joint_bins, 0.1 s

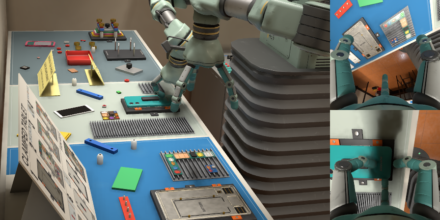R joints 85 34 -109 129 -145 115 88, 355 -201 27, 1 -31 -95, -88 45 -16, 46, tips 0 -29 133, 25 14 133, -31 18 134. L joints 113 55 -102 121 -110 109 -61, 409 264 221, 0 0 -100, 0 -100 0, 142, tips 0 82 147, 71 -41 147, -71 -41 147. Torso joints 365. Base. Camera 786 1410 696, -23 -89 -39, -97 22 6

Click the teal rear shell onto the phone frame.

128 126 130 128 129 128 128 55 128 128 128 128 128 128 129 128 128 128 128 128 128 128 128 128 255 128 128 128 128 128 128 128 128 128 128 128 128 128
